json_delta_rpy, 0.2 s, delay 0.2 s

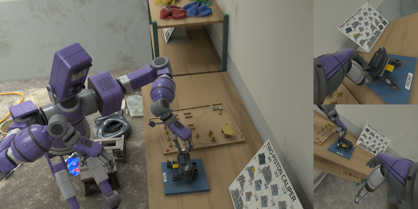R 481 -54 1089, 0 1 -100, 67 74 0, 96, tips 15 -12 123, 21 106 124, 4 106 125, -13 107 122. L 483 355 942, 6 3 -100, -91 -41 -7, 22, tips 15 -29 124, 24 -65 125, 7 -66 126, -10 -40 66. Base. Camera 1479 -371 2014, -71 43 -55, 56 83 -7

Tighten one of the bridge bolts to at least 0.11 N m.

{"left": {"position": {"x": -0.2, "y": 0.3, "z": -1.0}, "grip": 0.15, "thumb": {"thumb_x": 0.5, "thumb_y": -3.9, "thumb_z": 0.8}, "index": {"index_x": -0.4, "index_y": 5.0, "index_z": -0.1}, "middle": {"middle_x": -1.0, "middle_y": 5.9, "middle_z": 0.0}}}
